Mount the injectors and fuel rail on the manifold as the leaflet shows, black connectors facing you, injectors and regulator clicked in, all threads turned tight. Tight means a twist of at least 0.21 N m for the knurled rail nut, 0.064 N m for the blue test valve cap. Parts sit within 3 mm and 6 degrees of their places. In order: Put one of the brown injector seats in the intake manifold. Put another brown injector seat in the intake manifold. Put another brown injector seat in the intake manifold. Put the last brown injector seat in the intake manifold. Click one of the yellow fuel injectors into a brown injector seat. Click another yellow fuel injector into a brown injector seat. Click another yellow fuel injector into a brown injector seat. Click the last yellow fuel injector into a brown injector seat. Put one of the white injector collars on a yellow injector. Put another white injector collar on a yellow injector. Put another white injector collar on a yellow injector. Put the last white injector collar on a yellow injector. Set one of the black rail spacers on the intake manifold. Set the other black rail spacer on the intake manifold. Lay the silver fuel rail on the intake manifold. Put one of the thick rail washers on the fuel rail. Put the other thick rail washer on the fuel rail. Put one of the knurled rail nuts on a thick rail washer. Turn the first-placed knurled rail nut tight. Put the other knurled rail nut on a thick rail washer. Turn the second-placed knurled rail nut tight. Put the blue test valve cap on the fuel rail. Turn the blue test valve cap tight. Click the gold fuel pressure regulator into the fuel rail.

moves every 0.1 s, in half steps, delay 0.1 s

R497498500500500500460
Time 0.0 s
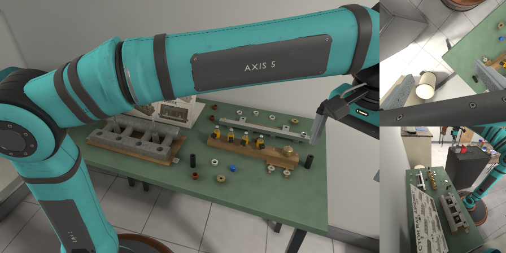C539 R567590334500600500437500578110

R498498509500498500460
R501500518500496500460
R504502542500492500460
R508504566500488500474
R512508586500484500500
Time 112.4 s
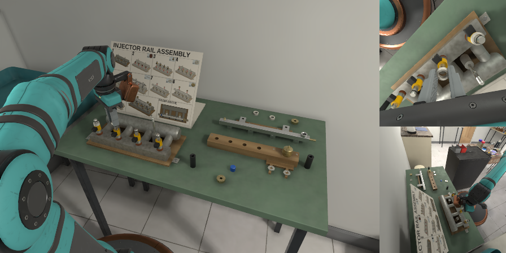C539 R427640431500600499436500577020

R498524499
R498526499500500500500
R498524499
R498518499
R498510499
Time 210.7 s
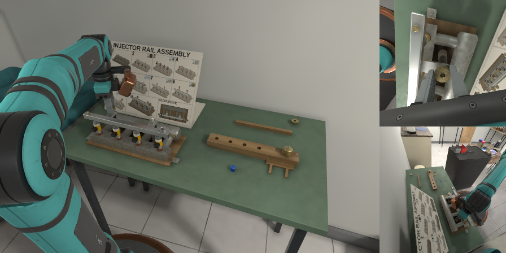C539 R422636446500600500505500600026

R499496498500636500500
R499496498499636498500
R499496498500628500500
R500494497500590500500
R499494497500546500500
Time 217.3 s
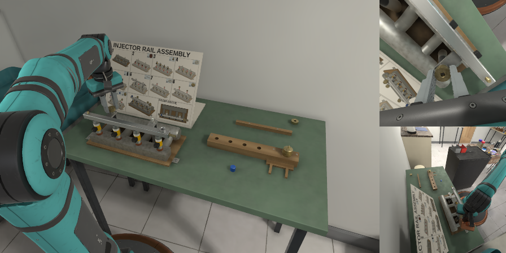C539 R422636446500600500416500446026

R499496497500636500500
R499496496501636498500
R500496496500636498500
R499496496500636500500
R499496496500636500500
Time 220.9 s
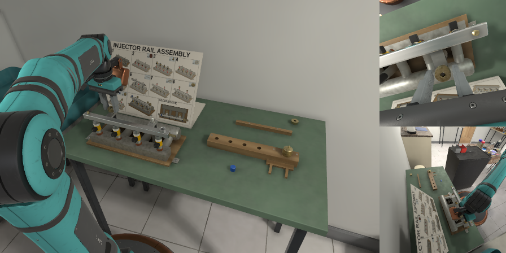C539 R422636446500600500406500533034

R500498498500364502500
R500498498500364502500
R501498498500364500500
R499496497500364500500
R500496497500364500500
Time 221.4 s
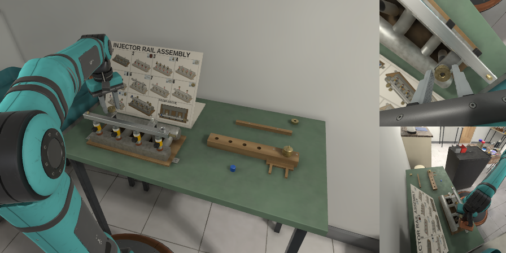C539 R422636446500600500424500435034

R500498497500364500500
R501498497500364500500
R500498498500364500500
R498498498500364502500
R498498498500364502500
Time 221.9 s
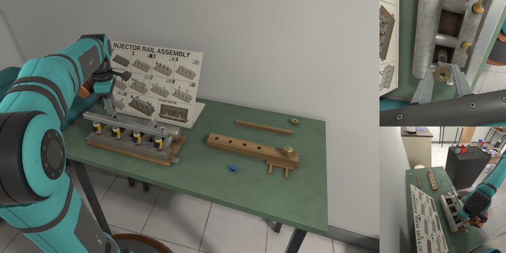C539 R422636446500600500517500402034

R499498497500364500500
R499498497500364500500
R500498497500372500500
R499498498500410500500
hold
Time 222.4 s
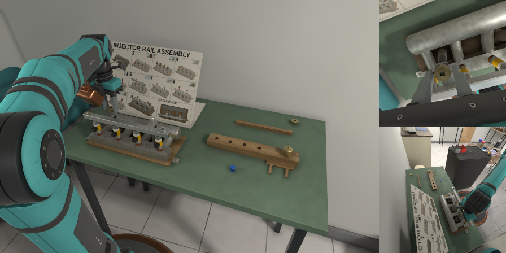C539 R422636446500600500593500464034

R500498498500486498500
R500498498500498498465
hold
hold
hold
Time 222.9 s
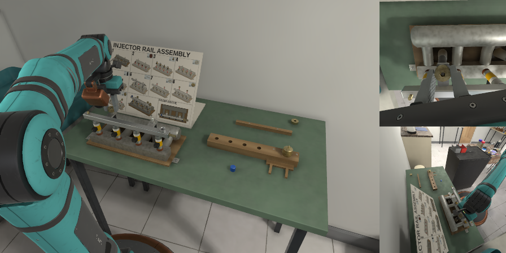C539 R422636446500600500599500484026

R500496498500508500500
R500496498500546500500
R500496498500590500500
R500496498500622500500
R499496498500634500500
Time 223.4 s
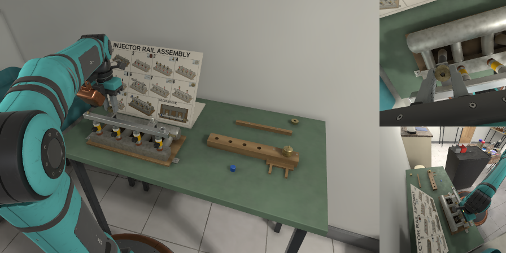C539 R422636446500600500588500453026

R501496497500636500500
R500496497500636500500
R499496497500636500500
R501496498500636500500
R500496498500636498500
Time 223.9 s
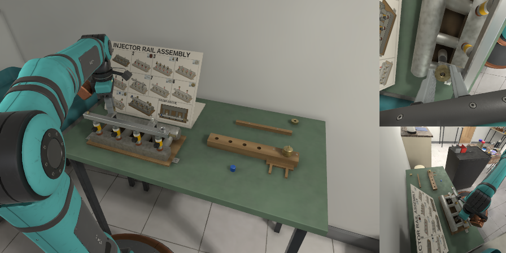C539 R422636446500600500504500400026

R500496496500636498500
R499496496499636498500
R501496497500636500500
R500496497500636500500
R500496497500636500500
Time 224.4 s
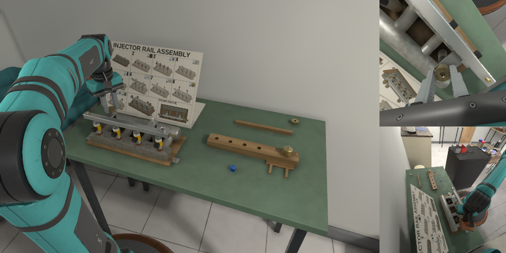C539 R422636446500600500416500446026

R500496496500636500500
R499496496501638498500
R500496496500638498500
R499496496500636498500
R499496496499636498500
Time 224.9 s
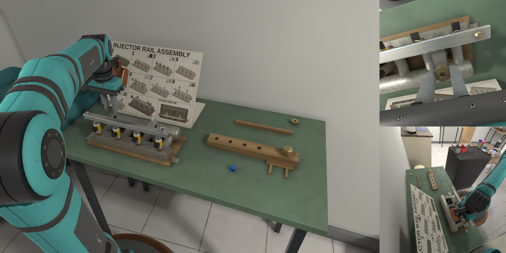C539 R422636446500600500411500546026

R499496496499636498500
R499496496499636499500
R499496497498636499500
R499496497498636499500
R498496498498636500500
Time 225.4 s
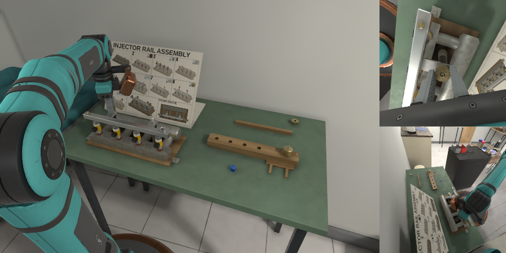C539 R422636446500600500494500600026

R500496496500636500500
R499496496500636500500
R498494496500636500500
R499494498500628500500
R500494497500590500500
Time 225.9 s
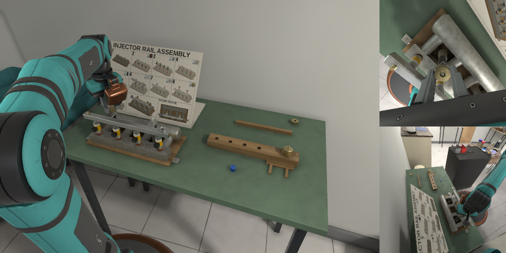C539 R422636446500600500583500555026

R499494497500546500500
hold
hold
hold
R499496498500500500510
R499496498500492500509
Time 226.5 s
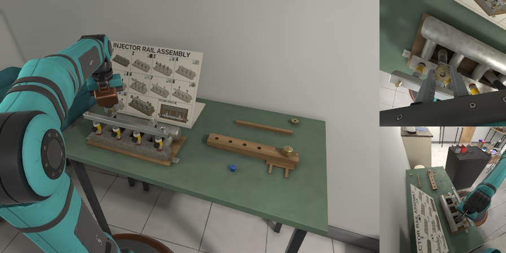C539 R422636446500600500596500529026

R499498498500454500500
R501498498500410500500
R501500498500380500500
R499498497500368500500
R500498497500366500500
